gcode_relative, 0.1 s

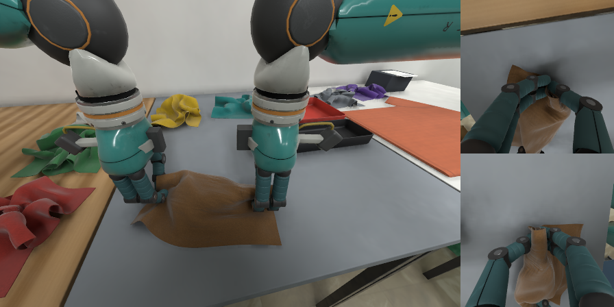R 357 -110 17, -1 0 -100, -98 20 1, 2, tips 0 -9 146, 12 9 147, -12 11 147. L 392 71 15, -1 0 -100, 98 -19 -1, 0, tips 0 24 143, 12 12 140, -12 10 141. Base. Head -12 38. Camera 192 -18 248, 77 -17 -61, -21 -98 0

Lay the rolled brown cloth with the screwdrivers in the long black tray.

T1 G91 G1 X0.0 Y0.0 Z0.0 A0.0 B0.0 C0.0 S0.0
T2 G91 G1 X0.0 Y0.0 Z0.0 A0.0 B0.0 C0.0 S0.5
